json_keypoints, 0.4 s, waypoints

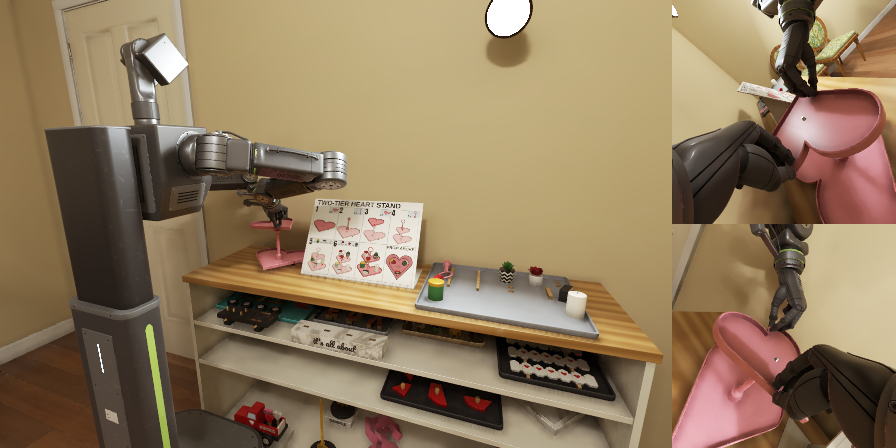R 470 -117 168, 19 3 -98, 95 25 19, 0, tips 13 34 103, 20 43 105, 5 43 105, -9 36 47, -18 35 42. L 584 -20 170, 1 -16 -99, 10 98 -16, 0, tips 13 -35 104, 20 -45 106, 6 -44 104, -9 -36 47, -18 -35 43. Base. Camera -617 -831 463, 90 38 -22, 39 -92 -2
{"right": {"points": [447.4, -120.7, 286.0, 460.6, -119.5, 166.3, 479.6, -114.6, 170.1], "thumb": [12.6, 34.2, 102.7], "index": [20.5, 43.1, 104.8], "middle": [4.8, 43.2, 104.5], "ring": [-8.7, 35.9, 46.6], "little": [-18.4, 35.0, 42.3]}, "left": {"points": [582.8, -1.3, 288.1, 585.2, -10.4, 168.1, 583.2, -30.0, 171.2], "thumb": [12.5, -35.3, 103.8], "index": [20.1, -44.8, 105.6], "middle": [5.5, -44.0, 104.4], "ring": [-8.9, -36.1, 47.3], "little": [-18.4, -35.5, 42.6]}, "base": [0.0, 0.0, 0.000]}

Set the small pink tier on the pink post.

{"right": {"points": [447.1, -120.3, 281.9, 460.6, -119.6, 162.3, 479.6, -114.6, 166.1], "thumb": [15.7, 64.3, 84.7], "index": [15.0, 25.6, 95.8], "middle": [3.8, 26.1, 92.4], "ring": [-8.8, 36.1, 46.3], "little": [-17.8, 34.1, 43.2]}, "left": {"points": [582.1, -0.9, 282.1, 585.2, -10.4, 162.0, 583.1, -30.0, 165.2], "thumb": [12.7, -34.2, 103.8], "index": [20.4, -46.3, 105.6], "middle": [5.6, -45.0, 104.4], "ring": [-8.7, -35.9, 47.1], "little": [-17.8, -34.5, 43.5]}, "base": [-0.1, -0.4, 0.000]}
